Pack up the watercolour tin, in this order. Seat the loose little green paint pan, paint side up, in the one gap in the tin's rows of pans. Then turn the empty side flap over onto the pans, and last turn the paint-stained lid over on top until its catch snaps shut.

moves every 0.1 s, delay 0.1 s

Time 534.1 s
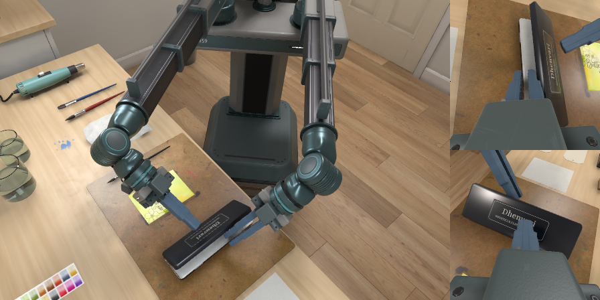C550 R488665337569560461451500413000e451627386 L506672330433571481440462570008e552627368

R478485527497500494500 L503504497503502496500
R473484532496500494500 L503503497502501497500
R472484534496500494500 L503501498502501498500
R472484535497500494500 L503500497501501499500
R472484534497500494500 L504499496
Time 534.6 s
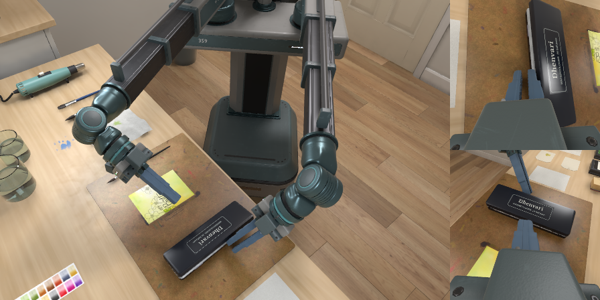C550 R475659352575550457450500413000e438627402 L507675328437576487440462571008e551627362

R477486529497500495500 L505498496
R482488523497500496500 L505498495500500500500
R490493513 L503498497
R497496504500499499500 L502498499
R501498500
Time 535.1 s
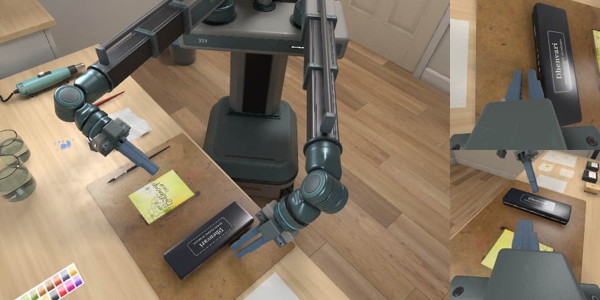C550 R464653366579541454450500413000e426627416 L509676326437577488440463571009e552627359

R501498500500500500500
R501498501500500500540 L500497501
R501498501500500500540 L497493500495498503500
R501498501500500500540 L495487499490496505500
R500498501500500500540 L495484499489496506500
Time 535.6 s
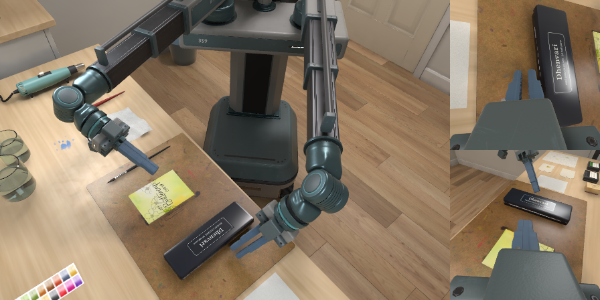C550 R464653365579541455451500413000e426627416 L509675325436575485440464571009e552627361

R500498501500500500540 L495483500489496506500
R500498501500500500540 L494485504486496503500
R501498501499500500540 L492488510484497499500
R501498501499500500535 L489494515486499495500
R501498500500500500500 L488500516489500491500
